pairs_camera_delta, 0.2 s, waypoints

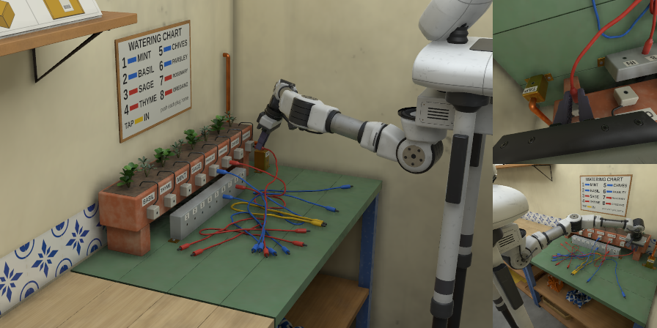R 49 -66 2638, -36 83 43, -40 28 -87, 12. Base. Camera 928, 1 -95 -33

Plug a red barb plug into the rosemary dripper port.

position x=-10 y=-1 z=+4 rotation rx=+0.2 ry=-0.1 rz=+0.2 grip=-12 | base forward=+0 left=+0 turn_left=+0.0
